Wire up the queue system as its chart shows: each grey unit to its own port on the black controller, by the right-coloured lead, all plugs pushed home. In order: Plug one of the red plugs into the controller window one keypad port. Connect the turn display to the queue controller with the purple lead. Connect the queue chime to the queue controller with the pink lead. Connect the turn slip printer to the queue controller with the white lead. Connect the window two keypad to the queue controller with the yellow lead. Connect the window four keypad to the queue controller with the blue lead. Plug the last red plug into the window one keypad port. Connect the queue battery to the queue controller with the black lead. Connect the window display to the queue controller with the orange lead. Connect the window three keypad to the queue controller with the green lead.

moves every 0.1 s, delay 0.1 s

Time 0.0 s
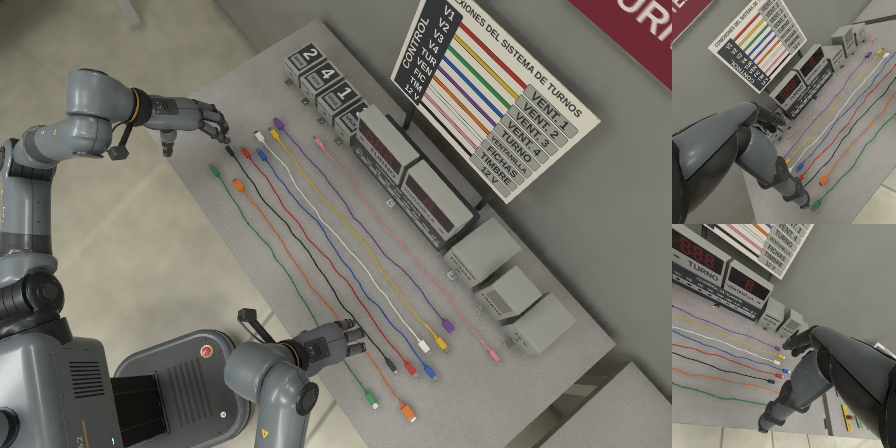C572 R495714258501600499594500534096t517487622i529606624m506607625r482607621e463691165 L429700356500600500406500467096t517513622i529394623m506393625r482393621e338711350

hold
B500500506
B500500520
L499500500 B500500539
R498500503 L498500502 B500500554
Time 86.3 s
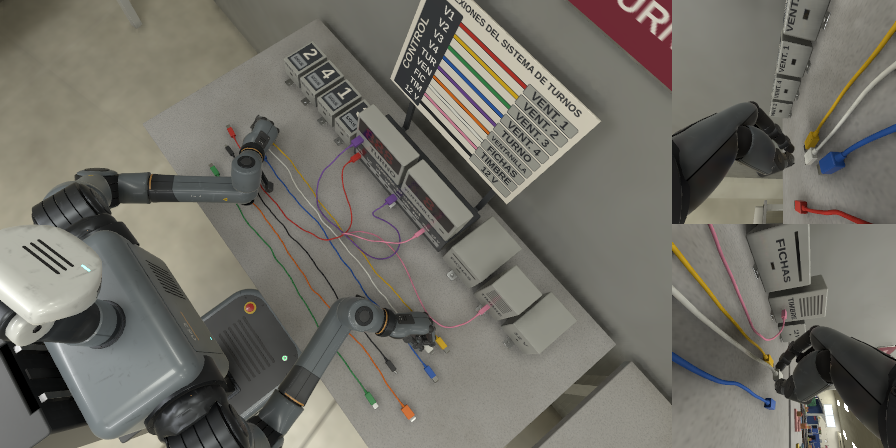C572 R556779260543571444590475537002t514534623i525561624m506545563r486543557e459755208 L444780409460571558436524427000t516463624i524449625m506456575r487460567e360741347

L509501496500499500500t500507500i501490500
L516502492500497500500i501489500
L521502489500496500500
L522501488500495500500
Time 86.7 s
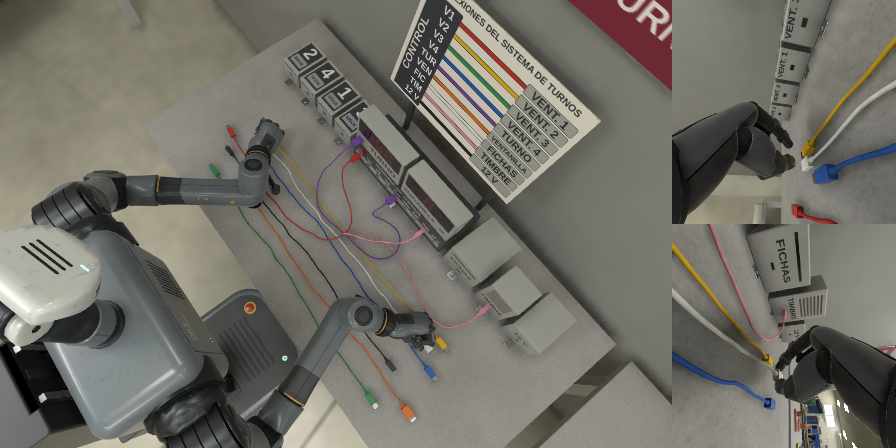C572 R556779260543571444590475537002t514534623i525561624m506545563r486543557e459755208 L449781406458571557438524425004t516468624i525440625m506456575r487459567e364743346

L518501491i500499500
L512502494501498500500
L505507497
L501512499
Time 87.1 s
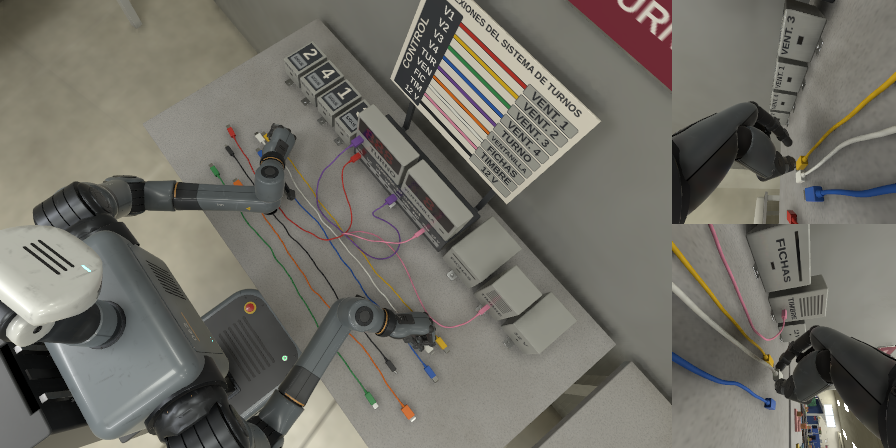C572 R556780260543571444590475537002t514534623i525561624m506545563r486543557e459755208 L456782403456570556442525423006t516469624i525438625m506456575r487459567e374746345

L500513500
L500512500
Rt505513496 L500509500
L500506500
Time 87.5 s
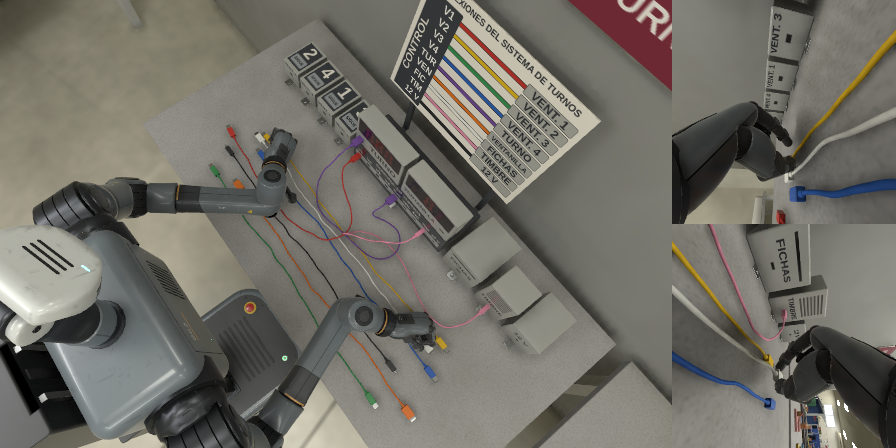C572 R556780260543571444590475537002t514534623i525561624m506545563r486543557e459755208 L456787403456570556442524423006t516469624i525438625m506456575r487459567e375747344

L500503500
hold
hold
Lt501496500i499505500
Lt501495500
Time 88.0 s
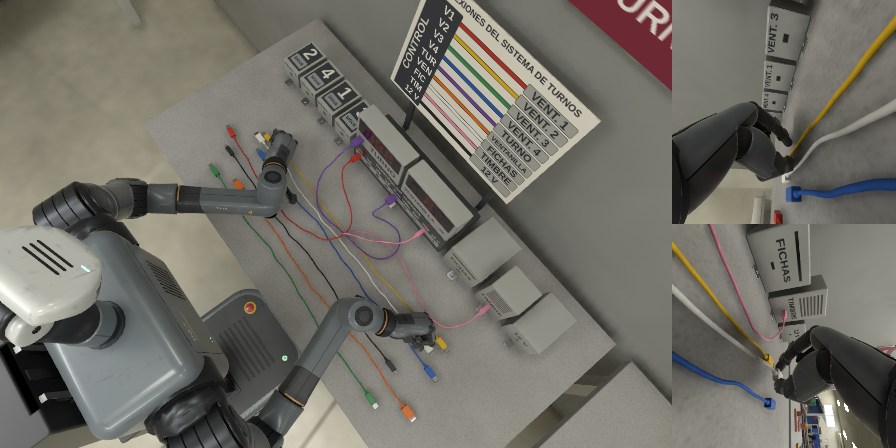C572 R556780260543571444590475537002t515534623i525561624m506545563r486543557e459754208 L456788403456570556442525423006t516469624i525438625m506456575r487459567e375747344

Lt501495500i499506500
Lt501495500i499506500
Lt501495500i500506500
Lt501495500i500507499
